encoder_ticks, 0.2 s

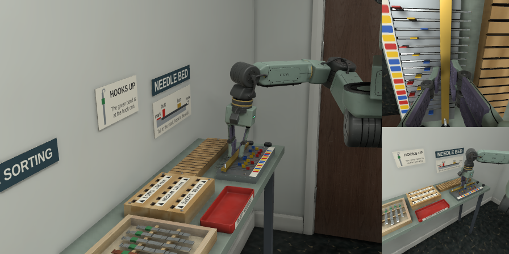R joints 78 101 -76 128 -77 90 -38, 604 -75 46, 11 0 -99, 99 1 11, 16. Torso joints 578. Base. Camera 220 1232 523, 37 -89 -28, -93 -37 -3
2938,3201,1185,3510,1168,3072,1613,16,578,0,0,2048

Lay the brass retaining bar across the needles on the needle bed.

2937,3200,1181,3509,1164,3071,1613,0,578,0,0,2048
